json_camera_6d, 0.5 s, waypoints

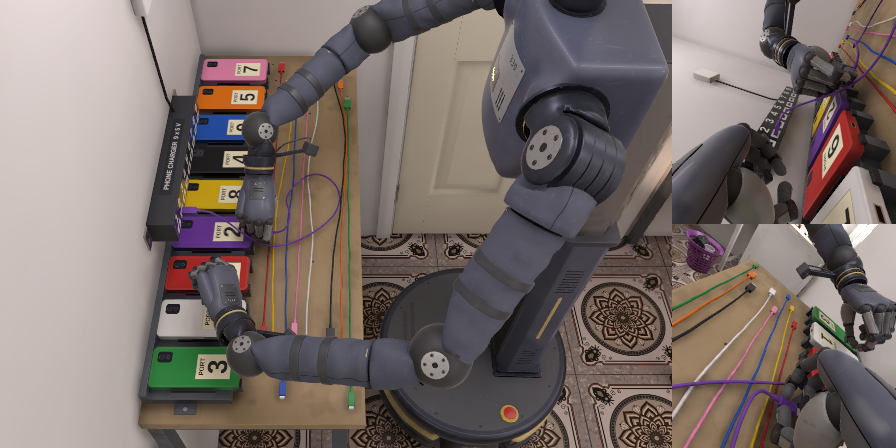R -142 26 1357, -3 68 73, -3 73 -68, 0, tips 17 36 106, 19 57 108, 7 45 62, -10 43 56, -22 42 51. L -247 110 1225, -63 1 78, -5 100 -5, 1, tips 17 -35 106, 18 -58 108, 6 -43 74, -10 -40 66, -21 -39 59. Base. Camera 1144, 0 -58 -82
{"right": {"position": [-0.142, 0.026, 1.357], "rotation": [0.999, 0.039, -0.002, -0.030, 0.728, -0.685], "gripper": 0.000, "thumb": [0.017, 0.036, 0.106], "index": [0.019, 0.057, 0.108], "middle": [0.007, 0.045, 0.062], "ring": [-0.010, 0.043, 0.056], "little": [-0.022, 0.042, 0.051]}, "left": {"position": [-0.247, 0.110, 1.225], "rotation": [0.774, 0.070, 0.629, -0.047, 0.997, -0.053], "gripper": 0.001, "thumb": [0.017, -0.035, 0.106], "index": [0.018, -0.058, 0.108], "middle": [0.006, -0.043, 0.074], "ring": [-0.010, -0.040, 0.066], "little": [-0.021, -0.039, 0.059]}, "base": [0.000, 0.000, 0.000]}

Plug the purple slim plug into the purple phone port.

{"right": {"position": [-0.147, 0.026, 1.358], "rotation": [0.997, 0.071, -0.014, -0.062, 0.737, -0.674], "gripper": 0.000, "thumb": [0.019, 0.045, 0.101], "index": [0.020, 0.047, 0.102], "middle": [0.007, 0.045, 0.062], "ring": [-0.011, 0.043, 0.056], "little": [-0.022, 0.042, 0.051]}, "left": {"position": [-0.247, 0.109, 1.225], "rotation": [0.774, 0.070, 0.629, -0.047, 0.997, -0.053], "gripper": 0.000, "thumb": [0.017, -0.035, 0.106], "index": [0.018, -0.058, 0.108], "middle": [0.006, -0.044, 0.074], "ring": [-0.010, -0.040, 0.066], "little": [-0.021, -0.039, 0.059]}, "base": [0.000, 0.000, 0.000]}
